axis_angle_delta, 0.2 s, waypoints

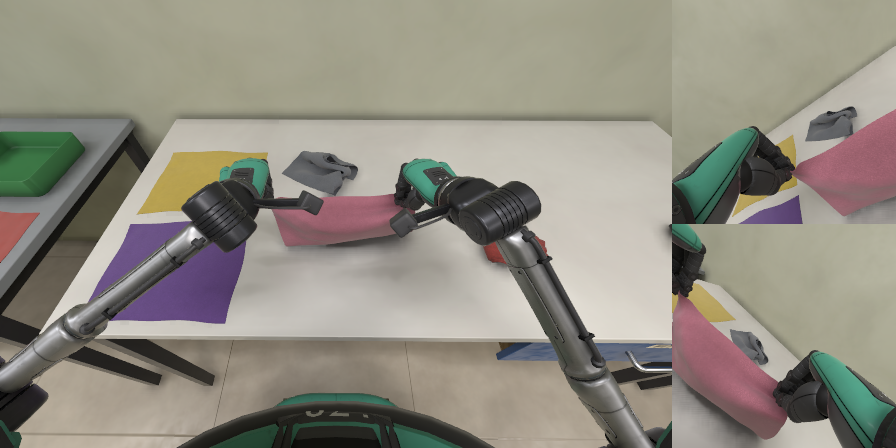R 461 -125 971, 33 9 -94, 91 24 34, 0, tips 15 45 123, 22 49 125, 3 51 126, -13 47 121, -27 49 110. L 468 133 970, 35 4 -94, -93 -11 -35, 0, tips 14 -46 123, 22 -51 126, 5 -46 124, -12 -47 122, -27 -49 109. Base. Head 0 49. Camera 104 0 1359, 61 0 -79, 0 -100 0

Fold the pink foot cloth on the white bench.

right position: -0.4 0.0 0.3; rotation: 0.34 -0.94 -0.01 1.2; thumb: 0.6 3.2 -1.9; index: -0.3 -2.1 -1.1; middle: 0.2 -1.2 -0.7; ring: 0.0 0.0 0.0; little: 0.0 0.0 0.0
left position: -0.6 0.1 0.6; rotation: -0.02 -0.78 -0.63 1.5; thumb: 0.6 -3.5 -2.0; index: -0.3 2.3 -1.2; middle: 0.0 0.8 -0.5; ring: 0.0 0.0 0.0; little: 0.0 0.0 0.0
base: 0.0 0.0 0.0
